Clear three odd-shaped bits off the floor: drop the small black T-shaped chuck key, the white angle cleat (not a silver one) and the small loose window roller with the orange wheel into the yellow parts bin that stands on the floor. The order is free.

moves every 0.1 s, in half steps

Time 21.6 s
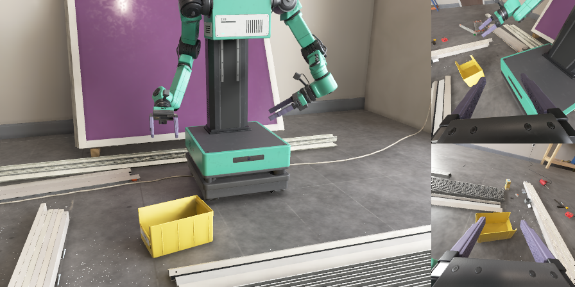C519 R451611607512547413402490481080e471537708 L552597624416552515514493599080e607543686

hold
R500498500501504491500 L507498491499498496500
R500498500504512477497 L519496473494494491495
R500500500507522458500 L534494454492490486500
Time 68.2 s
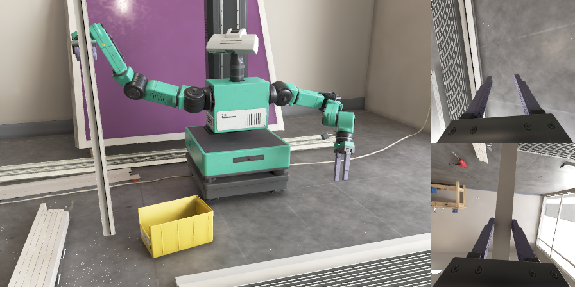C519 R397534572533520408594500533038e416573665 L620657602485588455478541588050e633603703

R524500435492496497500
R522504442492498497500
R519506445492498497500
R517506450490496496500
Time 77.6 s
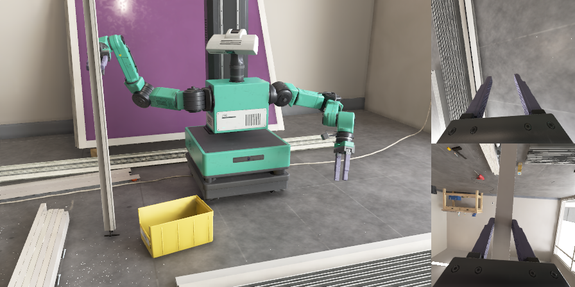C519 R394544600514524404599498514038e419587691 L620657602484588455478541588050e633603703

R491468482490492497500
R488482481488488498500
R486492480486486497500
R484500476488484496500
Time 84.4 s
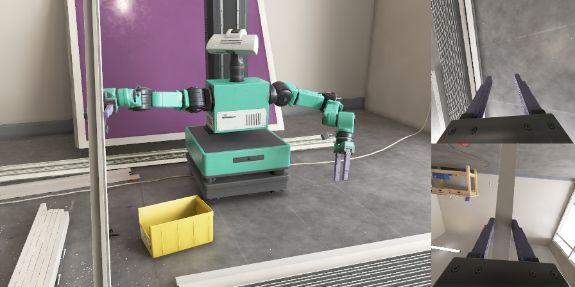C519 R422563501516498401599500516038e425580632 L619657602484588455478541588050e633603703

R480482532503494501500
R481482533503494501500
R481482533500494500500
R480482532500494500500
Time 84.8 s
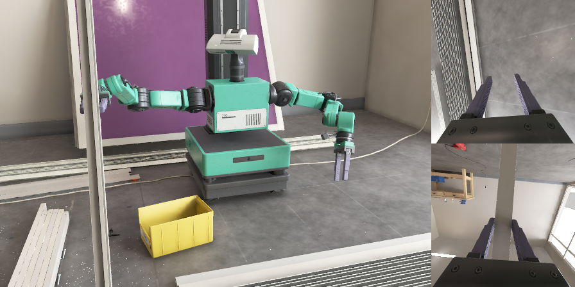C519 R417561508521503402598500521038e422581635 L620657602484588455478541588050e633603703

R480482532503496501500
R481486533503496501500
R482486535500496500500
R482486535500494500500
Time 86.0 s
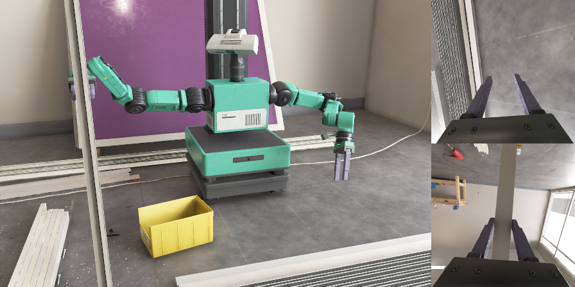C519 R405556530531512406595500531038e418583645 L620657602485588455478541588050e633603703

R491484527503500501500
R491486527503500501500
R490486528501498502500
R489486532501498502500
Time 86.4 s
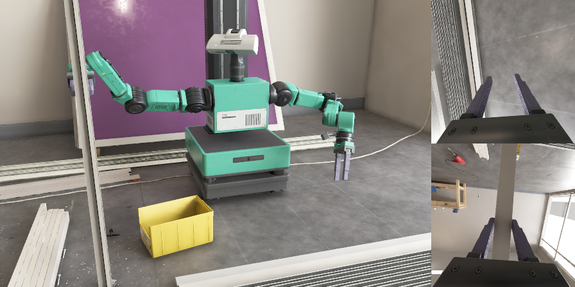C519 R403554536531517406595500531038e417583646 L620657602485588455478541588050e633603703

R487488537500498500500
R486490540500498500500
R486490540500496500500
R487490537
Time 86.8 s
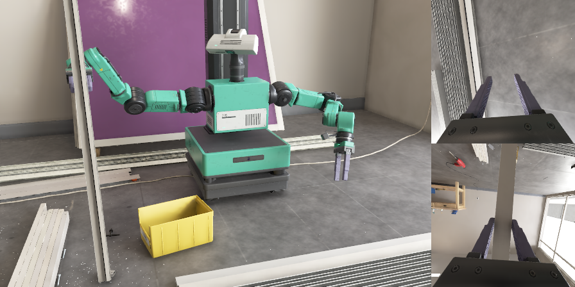C519 R399553544533520408594500533038e417585648 L620657602485588455478541588050e633603703

R489490532501498502500
R491490532503500501500
R493488531503500501500
R491488532501500502500
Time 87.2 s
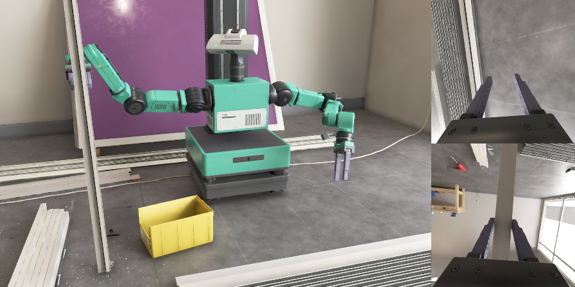C519 R397552551533523408594500534038e416585649 L620657602485588455478541588050e633603703

R488492539500502500500
R487494548
R485494555497502499500e495526519 Le500498500
R485494555
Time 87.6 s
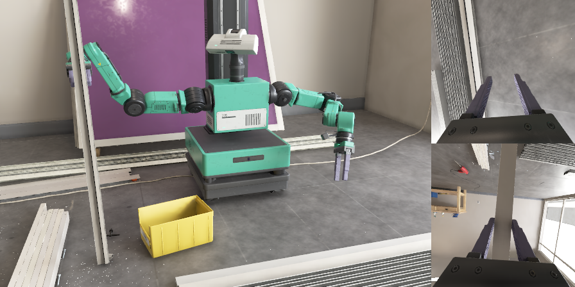C519 R394552561531525408595500532038e415588653 L620657602484588455478541588050e633603703

R485494555497504499500
R486496553497504499500
R491494547497504499500
R491494538
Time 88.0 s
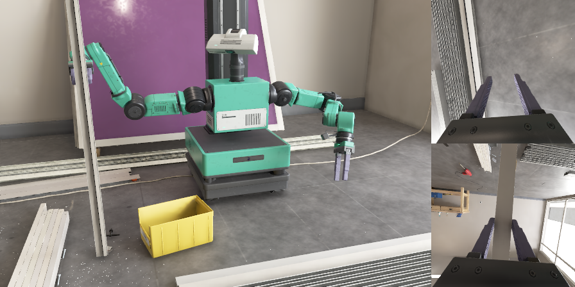C519 R391552572528524407596500529038e415593657 L620657602485588455478541588050e633603703

R493494531498502501500
R495494521
R500494511
hold
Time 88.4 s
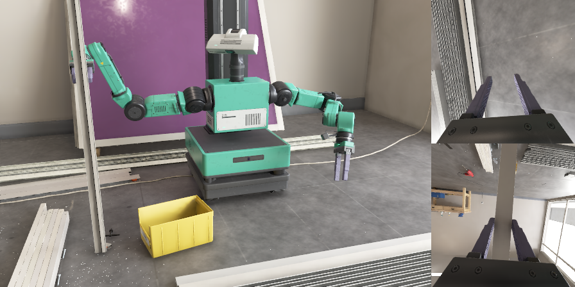C519 R390552576527524407596500528038e415594658 L620657602485588455478541588050e633603703

hold
hold
R498484507497500499500
R495470515495500498500
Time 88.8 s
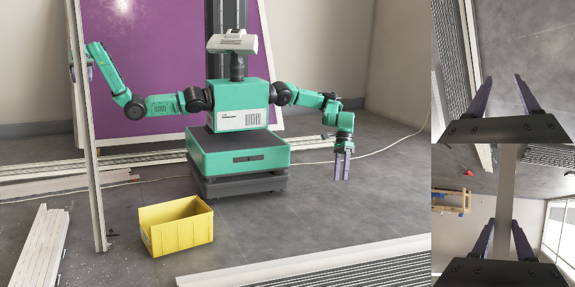C519 R390551577528524407596500529038e415594658 L620657602485588455478541588050e633603703

R493458520492500497500
R489452522490500497500
R490448517493502498500
R500446504493504498500
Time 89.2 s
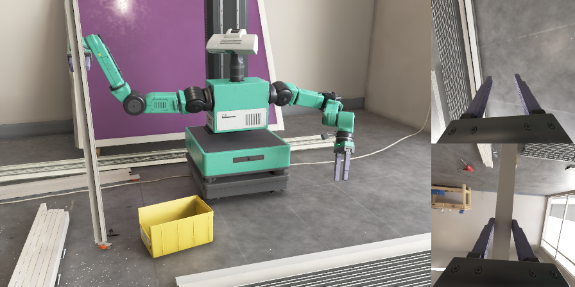C519 R388542581528520406596499528038e415588654 L620657602485588455478541588050e633603703

R518454469496508500500
R533464437498512501500
R545472418503512501500
R549476412505514502500
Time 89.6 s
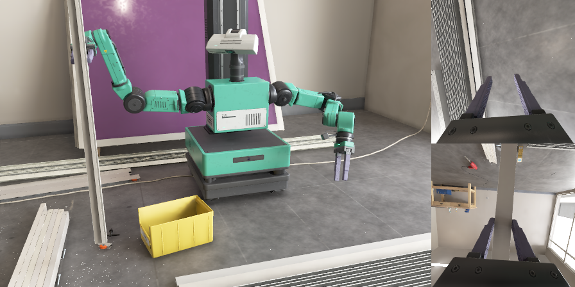C519 R395535566520520404598498520038e416584651 L620657602485588455478541589050e633603703

R549480412505516502500
R546482415503518503500
R544482420501520502500
R541486424501522502500
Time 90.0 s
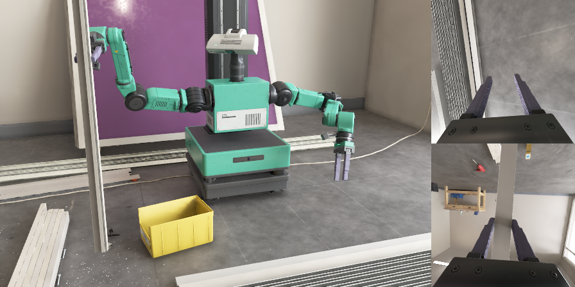C519 R404532548506523403600498506038e418580645 L620657602485588455478541588050e633603703

R537488430501522502500
R534490435501524502500e519474467
R530492441501524502500e521476470
R526492447499524503500
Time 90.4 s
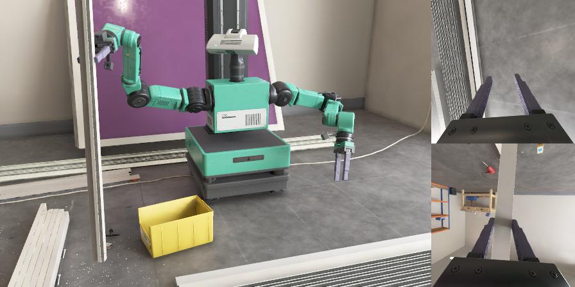C519 R410531533489524404599498488038e422575638 L620657602485588455478541588050e633603703

R522496453498524501500
R523496461498524501500
R522498470496524501500
R521498477494522502500
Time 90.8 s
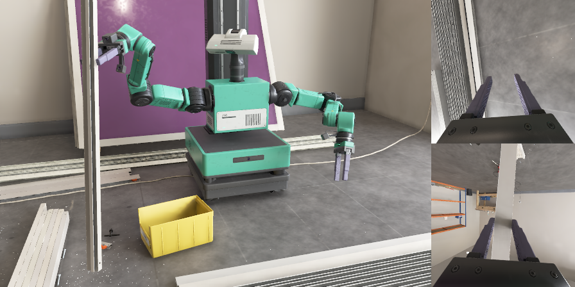C519 R415532524472522407595497470038e427573632 L620657602485588455478541588050e633603703

R519500484494522502500
R520502490494522500500
R520506496492522501500
R519508503492520501500
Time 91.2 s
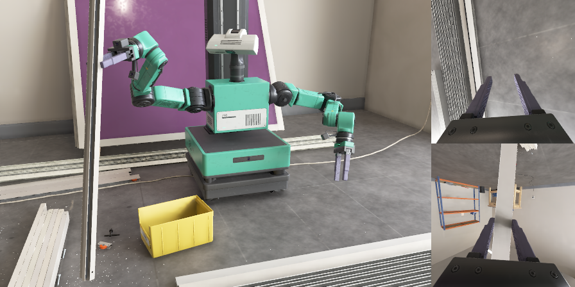C519 R419534522456515411589495455038e429573628 L620657602485588455478541588050e633603703

R521508509492520501500
R520510513490520502500
R522514517490520502500
R521516520490520502500
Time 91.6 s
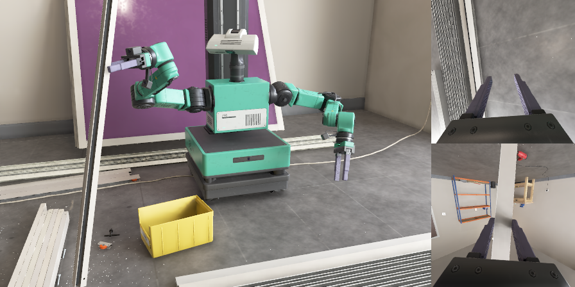C519 R424537525443507418581491443038e429576627 L620657602484588455478541588050e633603703

R526518518490520502500
R528520517490520502500
R532524515491520504500e512502487
R534524515489520504500e517500483
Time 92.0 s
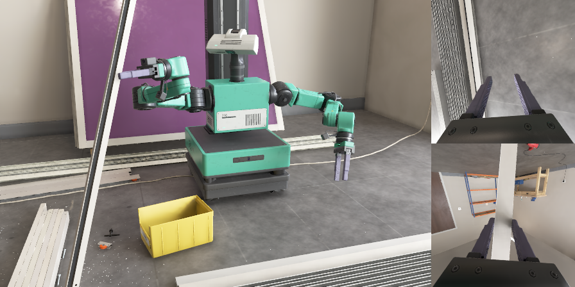C519 R430543528432498427573487432038e431577624 L620657602484588455478541588050e633603703

R537526511489520504500e526498474
R542530507491520504500
R545532504491520504500
R546532503491520504500
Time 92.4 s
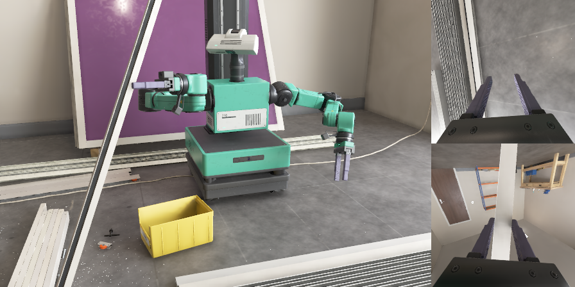C519 R440550529422489439562482424038e438578618 L620657602484588455478541588050e633603703

R549534500491520506500
R552536496492518507500
R549536493491516506500
R546534492491516506500
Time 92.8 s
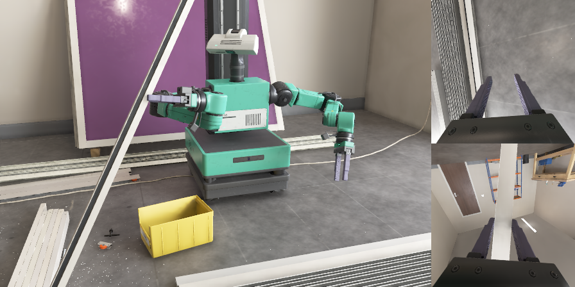C519 R450559528415481452552479417038e450580610 L620657602485588455478541588050e633603703

R541532490493514505500
R535532490495512504500
R529528491494508502500
R523524493496506501500
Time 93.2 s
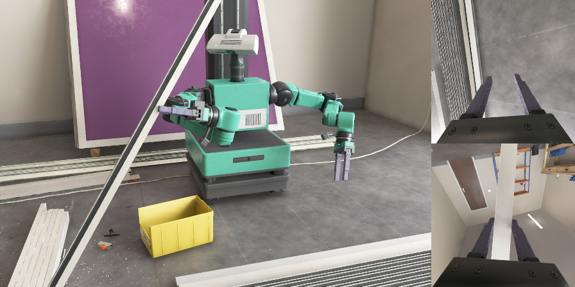C519 R458566525412476460545476414038e463584605 L620657602484588455478541588050e633603703

R514522497498504501500e524510495
R506520500e510504498
R502510499
R500500500
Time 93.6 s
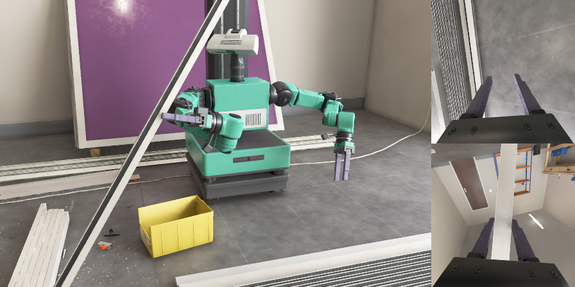C519 R459570525411476462544476413038e466586604 L620657602484588455478541588050e633603703

hold
R499494503499500503500
R499494503
hold
hold
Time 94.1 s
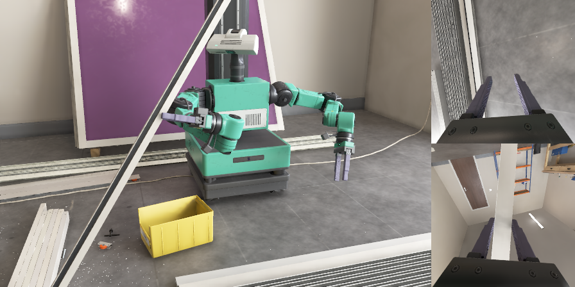C519 R459570525411475462544476413038e466586604 L620657602484588455478541588050e633603703

hold
R498496501
hold
R498496501
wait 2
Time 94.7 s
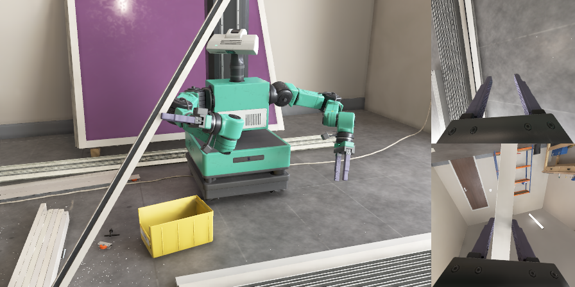C519 R459570524411475462544476413038e466586604 L620657602484588455478541588050e633603703

R499506503
R499518503
R498526501501502502500
R499528503503502501500
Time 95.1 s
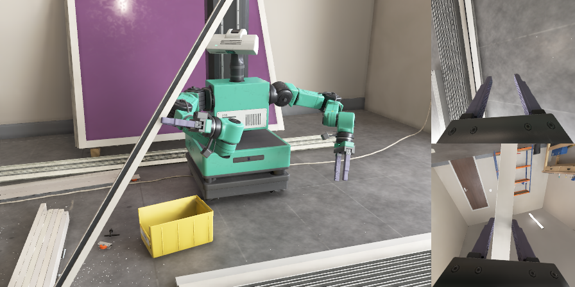C519 R459574525411475462544476413038e466588604 L620657602484588455478541588050e633603703

R499528503
R499524503
R499518503
R496514501
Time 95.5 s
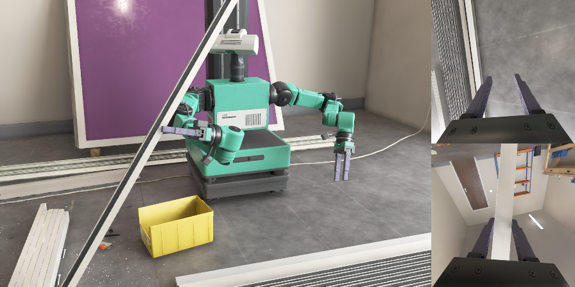C519 R459580525411475462544477413038e466591604 L620657602484588455478541588050e633603703

R492504501502498499500
R484494504505496496500
R478486504507496495500
R478478504503496497500
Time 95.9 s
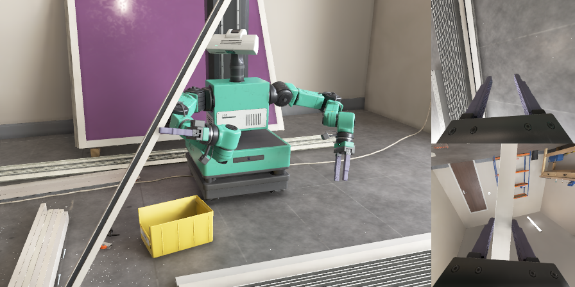C519 R456580525412478459546478414038e461590605 L620657602484588455478541588050e633603703

R474476506501492497500
R470472505501490497500
R465470503504490499500
R462470502506490498500e452480521
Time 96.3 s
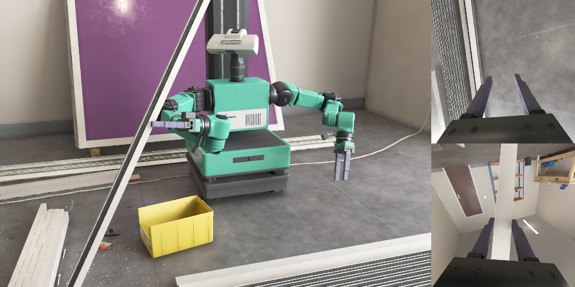C519 R450576526414483451551479417038e451588609 L620657602484588455478541588050e633603703

R458468502506488498500
R456466498505486496500
R455466496505484496500
R457466494507484497500
